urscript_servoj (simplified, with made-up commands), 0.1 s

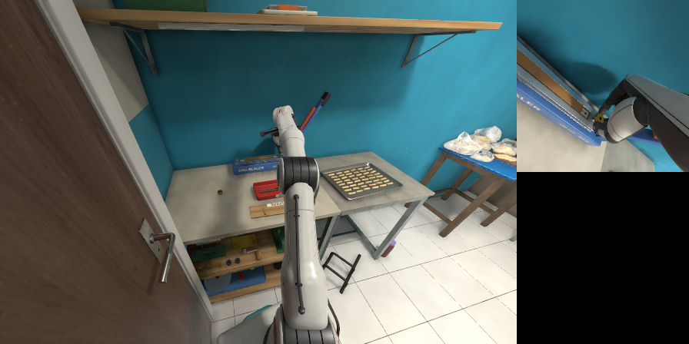R joints 25 46 47 -21 56 -31, 810 -369 913, -5 -27 -96, 98 -20 0, 10, tips 22 44 176, 22 85 178, 9 64 88, -15 61 79, -31 59 72. Torso joints 341. Camera 23 120 1423, 74 -32 -59, -40 -92 0
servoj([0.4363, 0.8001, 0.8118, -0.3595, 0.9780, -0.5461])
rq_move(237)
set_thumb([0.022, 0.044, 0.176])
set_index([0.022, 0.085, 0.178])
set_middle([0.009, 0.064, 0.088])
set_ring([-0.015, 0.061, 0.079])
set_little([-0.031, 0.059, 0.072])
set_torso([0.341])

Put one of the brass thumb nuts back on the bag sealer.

servoj([0.4364, 0.7993, 0.8261, -0.3556, 0.9613, -0.5390])
rq_move(255)
set_thumb([0.024, 0.063, 0.171])
set_index([0.026, 0.067, 0.172])
set_middle([0.009, 0.063, 0.089])
set_little([-0.030, 0.058, 0.073])
